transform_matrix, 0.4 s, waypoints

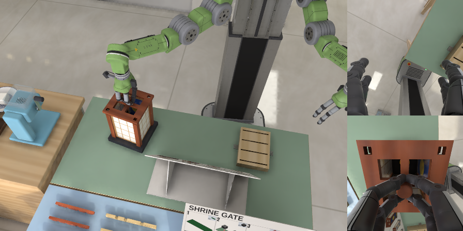R 446 -575 1032, 0 3 -100, -96 27 1, 0, tips 20 -3 146, 18 7 146, -18 5 147, -18 -5 147. L 427 289 1011, 0 0 -100, 32 -95 0, 126, tips 18 74 147, 18 -74 147, -18 -74 147, -18 74 147. Base. Camera 1245 -310 2031, -59 -5 -80, -9 100 0
right matrix: -0.275 -0.962 0.002 0.446 -0.961 0.275 0.028 -0.575 -0.027 0.005 -1.000 1.032; gripper: 0.000; thumb: 0.020 -0.003 0.146; index: 0.018 0.007 0.146; middle: -0.018 0.005 0.147; ring: -0.018 -0.005 0.147
left matrix: 0.948 0.319 0.004 0.427 0.319 -0.948 -0.001 0.289 0.004 0.002 -1.000 1.011; gripper: 0.126; thumb: 0.018 0.074 0.147; index: 0.018 -0.074 0.147; middle: -0.018 -0.074 0.147; ring: -0.018 0.074 0.147
base: 0.000 0.000 0.000

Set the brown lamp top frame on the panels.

right matrix: -0.275 -0.961 0.010 0.446 -0.961 0.275 0.023 -0.575 -0.025 -0.004 -1.000 1.018; gripper: 0.001; thumb: 0.018 0.010 0.139; index: 0.018 -0.012 0.136; middle: -0.018 -0.016 0.136; ring: -0.018 0.017 0.135
left matrix: 0.948 0.319 0.005 0.427 0.319 -0.948 -0.001 0.289 0.004 0.003 -1.000 1.011
